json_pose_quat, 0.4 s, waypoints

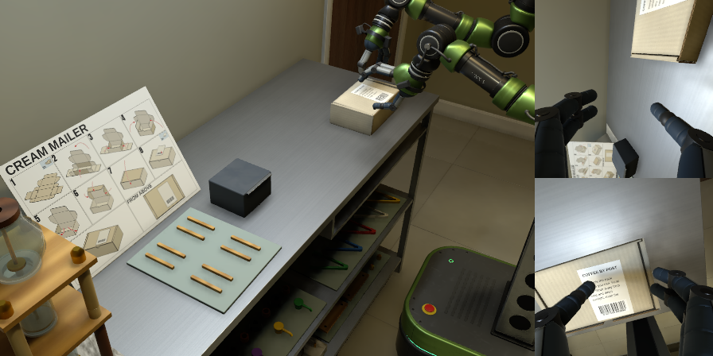R 524 -64 122, 8 -5 -100, -26 -97 3, 73, tips 0 -47 145, 12 45 146, -12 42 147. L 435 172 182, 85 -5 -53, -53 3 -85, 69, tips 0 44 146, 12 -43 146, -12 -42 146. Base. Camera -15 1488 891, 41 -69 -59, -86 -51 0
{"right": {"position": [0.524, -0.064, 0.122], "rotation": [0.020, 0.991, -0.128, 0.041], "gripper": 0.073, "thumb": [0.000, -0.047, 0.145], "index": [0.012, 0.045, 0.146], "middle": [-0.012, 0.042, 0.147]}, "left": {"position": [0.435, 0.172, 0.182], "rotation": [0.332, -0.599, 0.637, -0.354], "gripper": 0.069, "thumb": [0.000, 0.044, 0.146], "index": [0.012, -0.043, 0.146], "middle": [-0.012, -0.042, 0.146]}, "base": [0.000, 0.000, 0.000]}

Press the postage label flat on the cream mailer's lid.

{"right": {"position": [0.497, -0.146, 0.169], "rotation": [0.067, 0.985, -0.101, 0.122], "gripper": 0.070, "thumb": [0.000, -0.045, 0.146], "index": [0.012, 0.043, 0.147], "middle": [-0.012, 0.043, 0.147]}, "left": {"gripper": 0.070, "middle": [-0.012, -0.043, 0.146]}}
